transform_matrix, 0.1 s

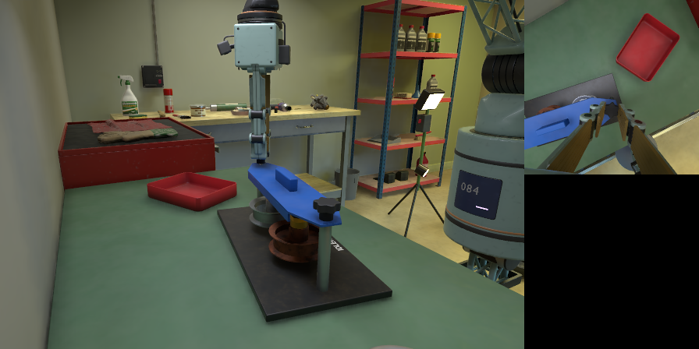R 785 -96 165, 0 0 -100, -59 -81 0, 31. Camera 1119 573 314, -43 -86 -28, -89 45 0
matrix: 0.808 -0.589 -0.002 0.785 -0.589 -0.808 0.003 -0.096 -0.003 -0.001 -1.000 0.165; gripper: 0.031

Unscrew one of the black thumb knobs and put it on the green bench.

matrix: 0.945 -0.327 -0.003 0.785 -0.327 -0.945 0.002 -0.096 -0.003 -0.001 -1.000 0.166; gripper: 0.000
